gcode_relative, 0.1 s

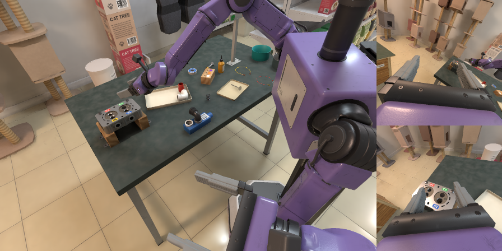R 714 -119 220, 87 -22 -45, -24 -97 1, 70. L 398 414 365, 93 -35 -7, -34 -93 17, 94. Camera 364 556 695, 12 -70 -71, -99 -9 -8

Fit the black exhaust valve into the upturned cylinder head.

T1 G91 G1 X-1.8 Y0.1 Z0.7 A0.2 B0.2 C0.2 S69.6
